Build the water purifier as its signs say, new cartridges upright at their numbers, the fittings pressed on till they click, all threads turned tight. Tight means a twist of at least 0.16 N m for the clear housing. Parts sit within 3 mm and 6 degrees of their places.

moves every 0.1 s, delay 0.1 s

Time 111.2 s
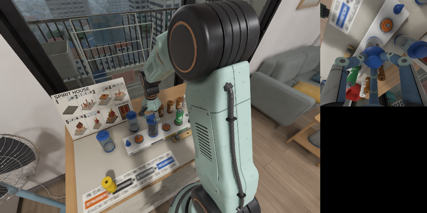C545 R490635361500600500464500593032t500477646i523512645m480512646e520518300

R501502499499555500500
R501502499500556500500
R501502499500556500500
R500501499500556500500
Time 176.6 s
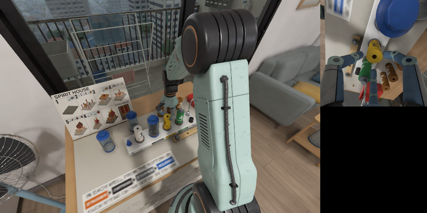C545 R514638373500600499467501594055t500464646i531518646m469518647e528520309

R539479507500504500500
R546487507500505500500
R551495507500506499500
R552503508500506499500
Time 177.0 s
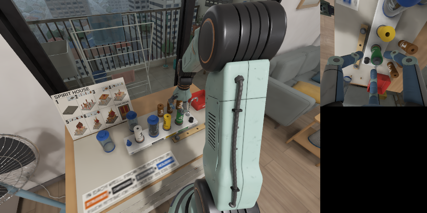C545 R533632377499600499474501597056t500464646i531518646m469518647e535519307

R552511508500506499500
R552519508501506499500
R552526508501505499500
R552532508501505499500
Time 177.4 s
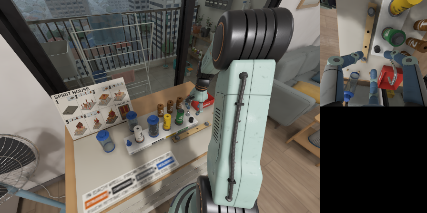C545 R554638380499600499482501598056t500464646i531518646m469518647e542521312

R550535508501506499500
R544537507500505499500
R536537506500504499500
R525536504501503499500
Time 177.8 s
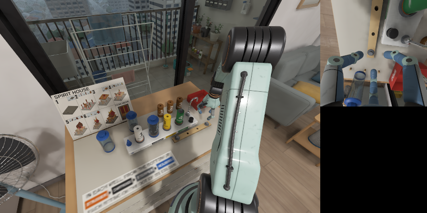C545 R576656384500600499490501599056t500464646i531518646m469518647e555533326

R515533502
R507526501
R502519500
R500510500
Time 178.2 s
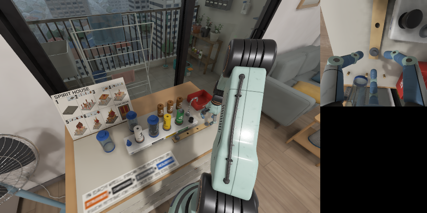C545 R580667385500600500491500600056t500464646i531518646m469518647e559540331

R499503500500501500500
hold
hold
R499508501t500505500i495497500m505497500
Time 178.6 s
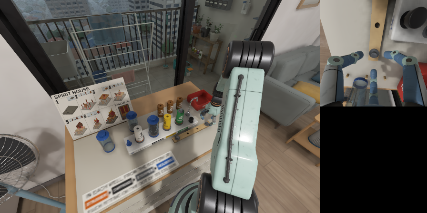C545 R580668385500600500492500600056t500464646i531518646m469518647e559540332

R499516502t500510500i491495500
R499518502t500504500i496498500
R500515500t500504500i496498500m505497500
R500508500m503498499
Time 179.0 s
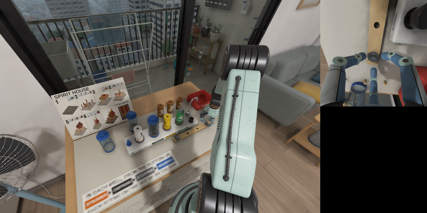C545 R580675386500600500492500600042t500471646i525514646m474515647e560545335

Rt500506498i492496497m508495497
R500500500t500502499i497498499m503498499
Rt500506498i492496497m508495497
Rt500499501i501500501m499500501
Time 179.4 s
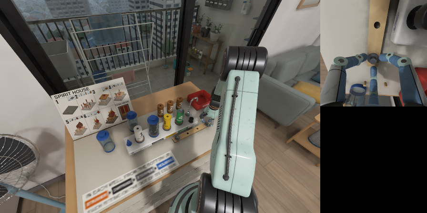C545 R580676386500600500492500600030t500476645i519511645m480511645e560545335

Rt500501502i500500502m500500502
Rt500501501i500500502m500500502
Rt500503501i498499501m502499501
Rt500505500i496498500m504498500
Ri496498500m504498500
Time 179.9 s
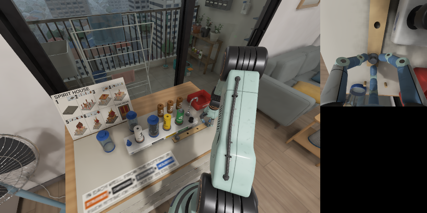C545 R580676386500600500492500600027t500478647i518511646m482510646e560545335

Rt500505500i496498500m504498500
Rt500505500i496498500m504498500
Rt500505500i496498500m504498500
Rt500505500i496497500m504498500
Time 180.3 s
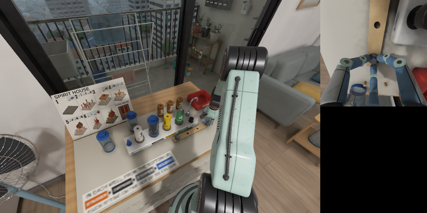C545 R580676386500600500492500600016t500484647i514508647m486508647e560545335

Rt500501499i499499499m502499499
Rt500505497i494496496m507496496
Rt500509495i489493493m512493493
Rt500511494i487492492m513492492
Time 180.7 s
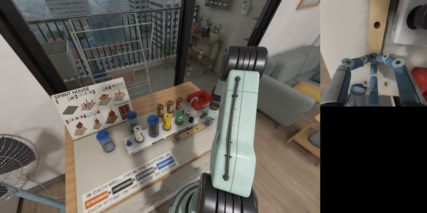C545 R580676386500600500492500600014t500485646i513507646m487508646e560545335

hold
R499499500t500510495
R499497500
R499487500
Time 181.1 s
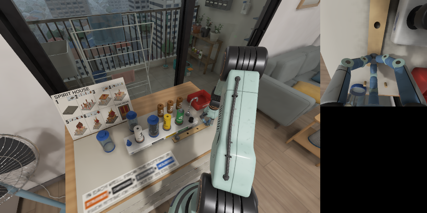C545 R579675386500600500492500600012t500486646i512507646m488507646e560545335

R499475500
R500467500
R499464499
R492462499
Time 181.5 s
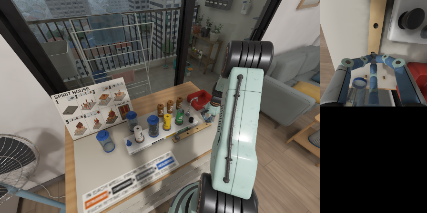C545 R579666386500600500492500600012t500486646i512507646m488507646e558539331

R483461498
R472461496
R462461494
R454463492
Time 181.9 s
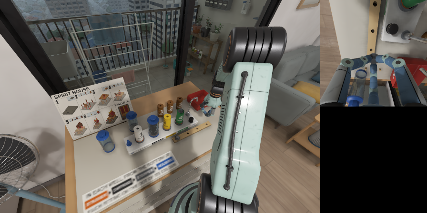C545 R570647384500600500492500600012t500486646i512507646m488507646e549526319

R450466492
R449471492
R449476492
R448483492
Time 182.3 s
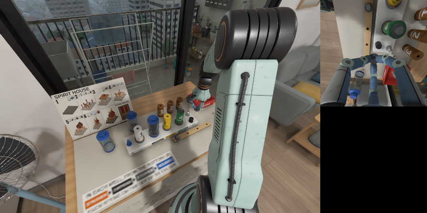C545 R548632380501600500492500600012t500486646i512507646m488507646e539519308

R448490492
R449498492
R450503492
R455507493
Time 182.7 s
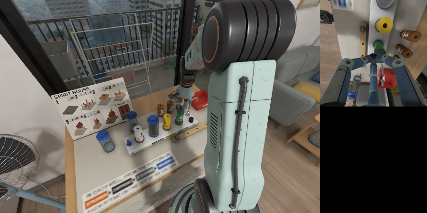C545 R526629376501600500492500600012t500486646i512507646m488507646e531517304

R464510494
R475512496
R485511498
R493509499
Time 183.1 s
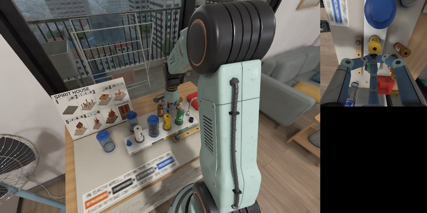C545 R513633373501600500492500600012t500486646i512507646m488507646e528518305

R499507499
hold
R500501500
hold
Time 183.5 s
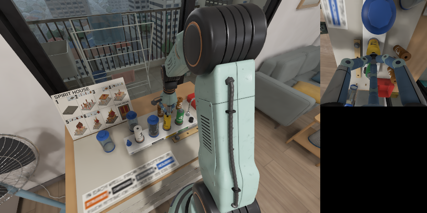C545 R511636373500600500492500600012t500486646i512507646m488507646e527519306

hold
R500504500
R500507499
R500508499
R500508500
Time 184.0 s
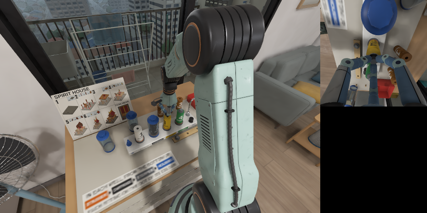C545 R511638372500600500492500600012t500486646i512507646m488507646e526520308

R500507501
R500506500
hold
hold
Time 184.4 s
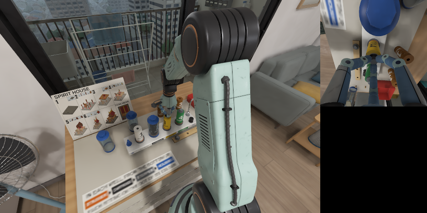C545 R511640373500600500492500600012t500486646i512507645m488507646e526521309

hold
R500506500
R500510500
R500513500
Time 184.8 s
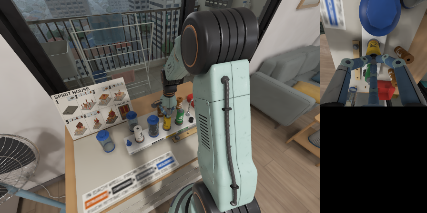C545 R511642373500600500492500600012t500486646i512507645m488507646e526521310

R500514500i489493495m513493493
R500513500i488493494
hold
R500509500
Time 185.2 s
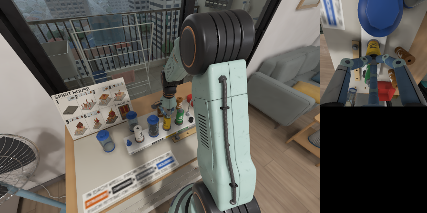C545 R510643373500600501492499600012t500486645i512507645m488507645e526522311

R500505500
R500503500
R500501500
hold
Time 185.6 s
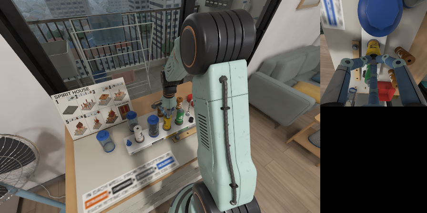C545 R511642373500600500492500600012t500486645i512507645m488507645e526522310

R500501500
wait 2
Rt500508497i491494495m510494495
Rt500503499i497498499m503498499
Rt500499500i501501500m499501500
Rt500497500i503502500m497502500
Rt500495500i504502500m496502500
Rt500493500i506503500m494503500
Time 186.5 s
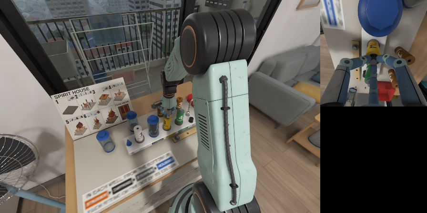C545 R511642373500600500492500600018t500483646i514509645m485508645e526522310

Ri507503501m493504501
Ri504502501m494504501
Rt500499501m495503502
Rm498502501
